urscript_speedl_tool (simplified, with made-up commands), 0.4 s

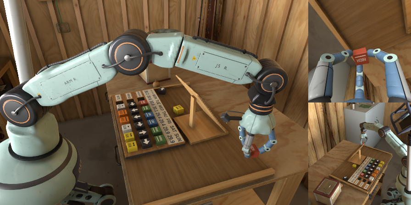R 287 489 486, 4 100 0, 67 -3 74, 40, tips 0 -28 146, 25 14 147, -24 14 147. Base. Camera 586, -2 53 85, 100 4 0

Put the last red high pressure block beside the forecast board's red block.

speedl(in_tool([0.158, -0.169, -0.019, -0.01, 0.01, -0.08]), a=5)
rq_move(211)
set_thumb([0.000, 0.000, 0.000])
set_index([0.000, 0.000, 0.000])
set_middle([0.000, 0.000, 0.000])
set_base([0.000, 0.000, 0.000])
